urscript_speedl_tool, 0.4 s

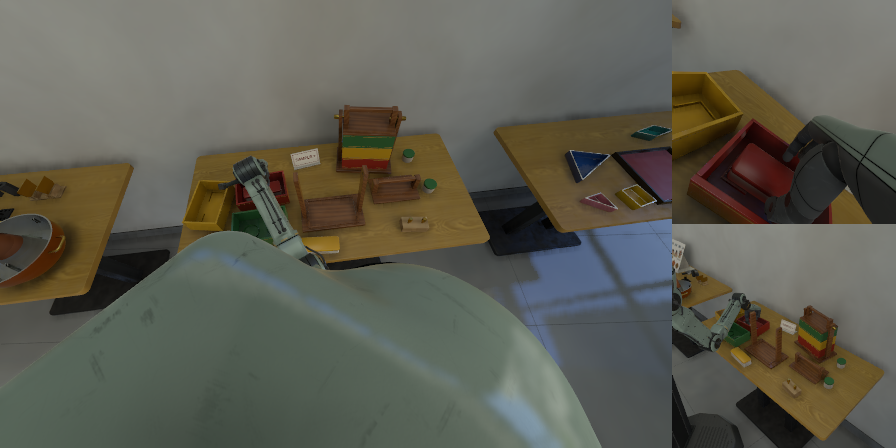R -306 731 550, -3 100 1, -24 -2 97, 40, tips 18 16 148, 19 96 150, 8 54 76, -14 52 68. Head 43 63. Camera 1550, 0 89 46, 100 0 0

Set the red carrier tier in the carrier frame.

speedl(in_tool([-0.001, 0.000, -0.047, 0.03, -0.06, 0.00]), a=5)
rq_move(171)
set_thumb([0.002, 0.005, 0.000])
set_index([0.002, -0.002, 0.000])
set_middle([0.000, -0.003, 0.029])
set_ring([0.001, -0.008, 0.027])
set_head([0.00, 0.00])
